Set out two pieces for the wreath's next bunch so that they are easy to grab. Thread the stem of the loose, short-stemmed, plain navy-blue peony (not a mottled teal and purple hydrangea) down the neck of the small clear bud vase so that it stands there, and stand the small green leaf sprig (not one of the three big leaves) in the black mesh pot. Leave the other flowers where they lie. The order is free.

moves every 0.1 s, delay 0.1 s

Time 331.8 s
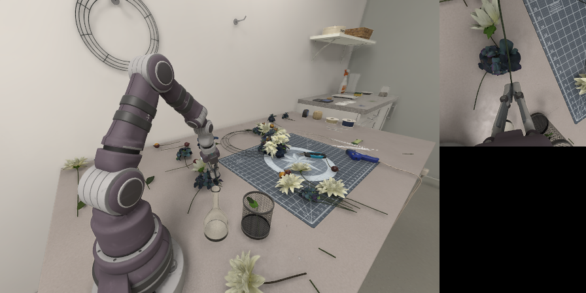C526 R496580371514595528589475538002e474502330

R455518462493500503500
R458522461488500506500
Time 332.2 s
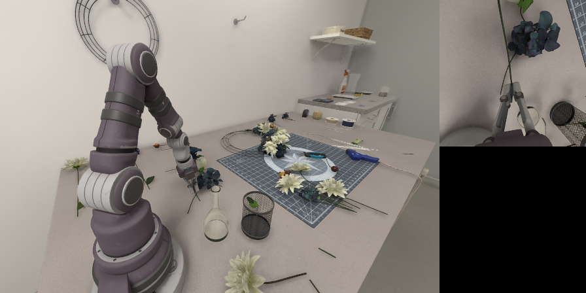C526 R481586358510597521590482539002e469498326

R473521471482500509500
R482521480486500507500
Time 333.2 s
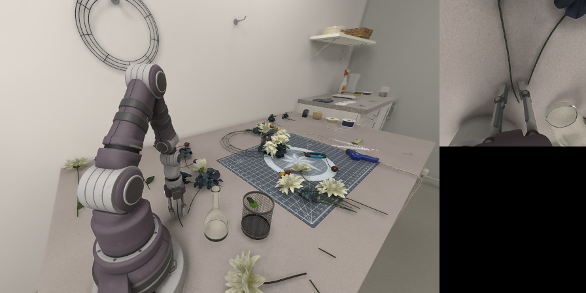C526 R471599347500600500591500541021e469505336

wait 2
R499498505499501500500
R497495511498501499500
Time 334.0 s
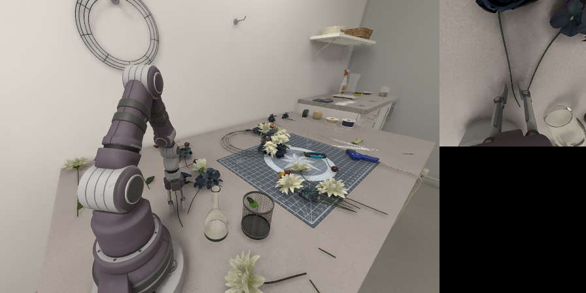C526 R469597354502600494592501539021e467506337

R486503543492506497500
R489505534494504497500
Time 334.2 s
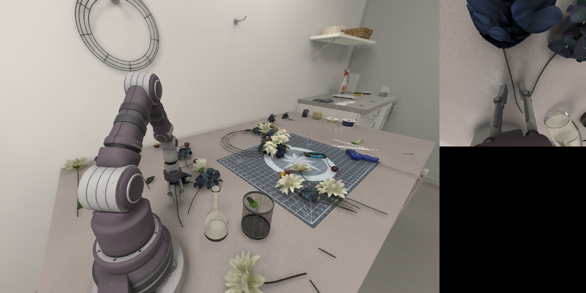C526 R467596363504599489594501535021e465510341

R493506520
R497507510499501499500
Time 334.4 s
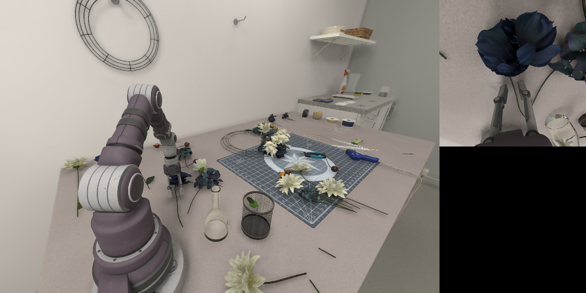C526 R464597370505599484595500532021e463515345

hold
hold
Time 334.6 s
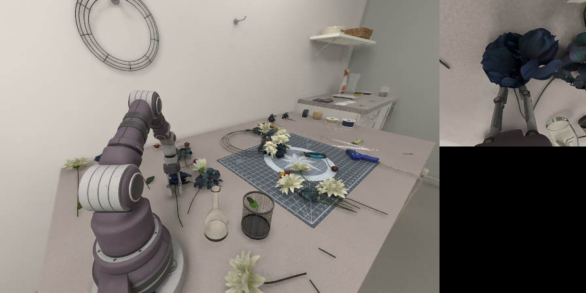C526 R464598372506598483595500531021e462518346

R500501500501500500490
R500501500501500500490
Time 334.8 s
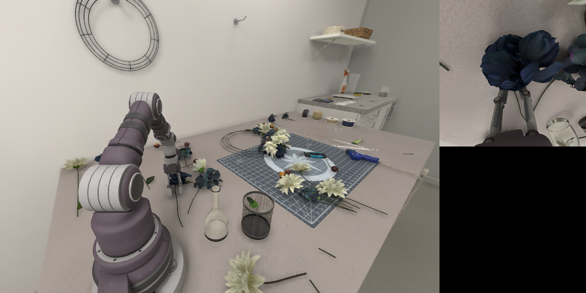C526 R464599372506598483595500531021e462518347

R500501500500500500490
R501501500500500500480
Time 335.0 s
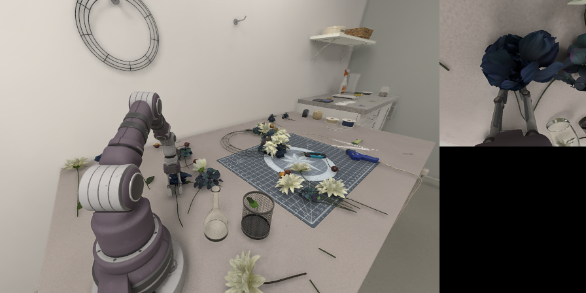C526 R463599372506598483595500531020e462518346

hold
hold
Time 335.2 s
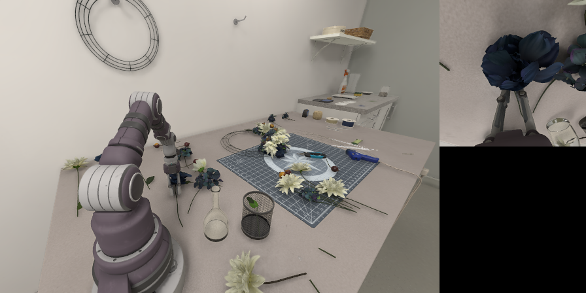C526 R464599372506598483595500531012e462518347

R500501500
hold
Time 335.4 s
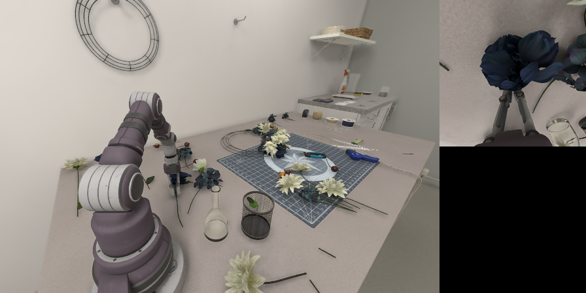C526 R464599372506598483595500531003e462518346

hold
hold
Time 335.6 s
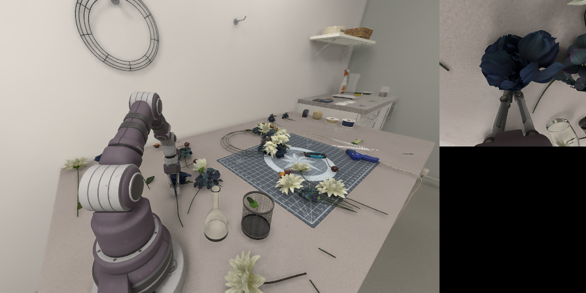C526 R464599372506598483595500531002e462518347

R500494500
R500487500502501500500
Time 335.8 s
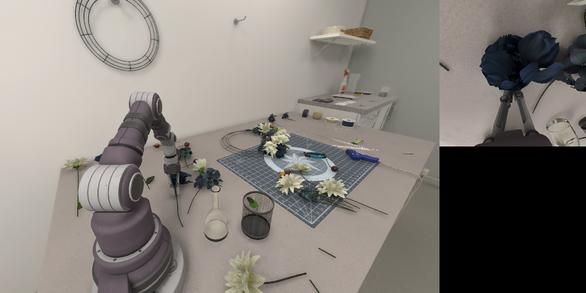C526 R464599372506598483595500531002e462518347

R502477501507502500500
R504470501512504500500
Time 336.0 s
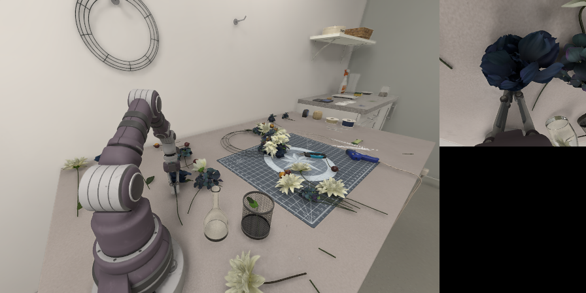C526 R464596372506599484595499531002e462517346

R506465502517505499500
R508462501520506499500
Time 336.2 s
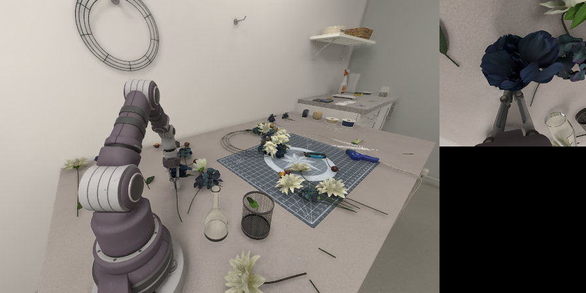C526 R464590372505600493596497528002e463512343

R509461500521506499500
R510460499521505499500
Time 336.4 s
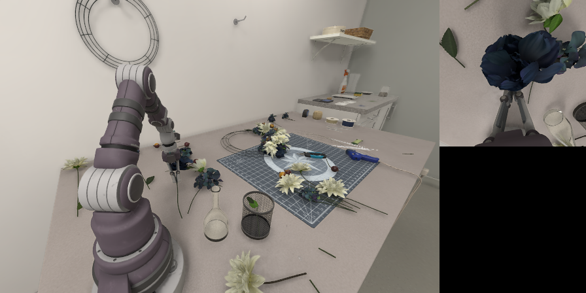C526 R466583373506600505597493524002e464505337

R511460498521505499500
R512459497521505500500
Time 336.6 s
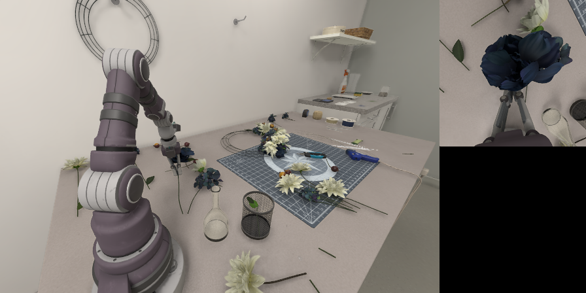C526 R468576372507598518597489520002e464500330

R513459495522504500500
R514459493522504500500
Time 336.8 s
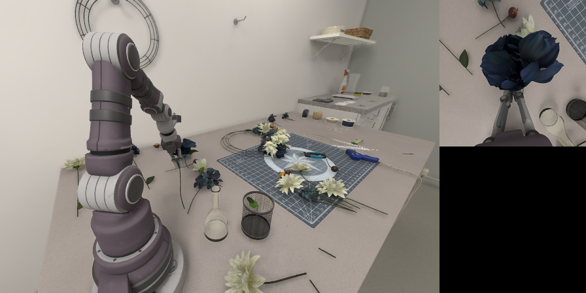C526 R470569372508595531598487515002e464495322

R516459491522504501500
R518459489522503501500
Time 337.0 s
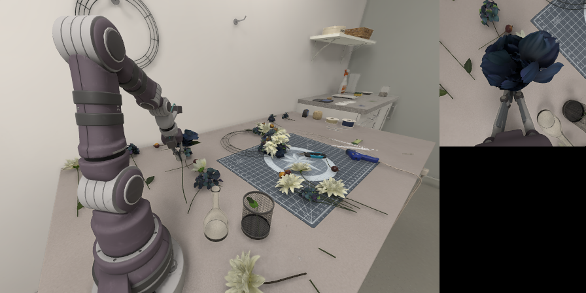C526 R472561370509590544598485511002e464493313

R519459486522503502500
R520459484522502502500
